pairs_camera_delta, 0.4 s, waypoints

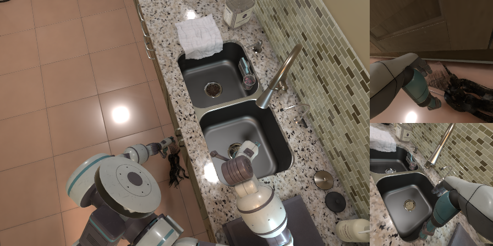R 234 147 1191, -1 37 93, 67 -69 28, 119, tips 21 -14 152, 30 130 154, 6 130 155. L -124 203 2311, 15 43 89, -53 80 -29, 89, tips 21 -4 153, 30 -113 155, 6 -113 154. Camera 2255, 1 -37 -93

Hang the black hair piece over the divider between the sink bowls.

R: position x=+0 y=+0 z=+0 | L: position x=-1 y=+8 z=+17 rotation rx=+0.0 ry=-0.1 rz=+0.0 grip=+1 thumb thumb_x=+0 thumb_y=+0 thumb_z=+0 index index_x=+0 index_y=+0 index_z=+0 middle middle_x=+0 middle_y=+0 middle_z=+0
